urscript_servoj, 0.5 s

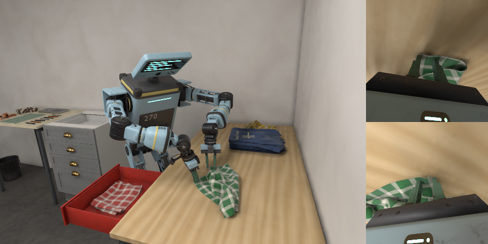R joints 105 23 -102 78 88 -58 -14, 576 -70 835, 11 25 -96, -94 34 -2, 27. L joints 107 27 -106 96 74 -58 32, 530 80 835, 21 -17 -96, 67 75 1, 30. Torso joints 439. Base. Camera 1383 -716 1448, -78 56 -29, 60 80 -5
servoj([1.8247, 0.3933, -1.7737, 1.3623, 1.5396, -1.0209, -0.2482]) # right
rq_move(193) # right
servoj([1.8718, 0.4776, -1.8580, 1.6678, 1.2858, -1.0164, 0.5605]) # left
rq_move(186) # left
set_torso([0.439])
set_base([0.000, 0.000, 0.0000])

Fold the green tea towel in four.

servoj([1.8214, 0.4015, -1.7766, 1.3977, 1.5262, -1.0142, -0.2231]) # right
rq_move(231) # right
servoj([1.8660, 0.4662, -1.8573, 1.6768, 1.2782, -1.0180, 0.5764]) # left
rq_move(235) # left
set_base([0.000, 0.000, -0.0003])
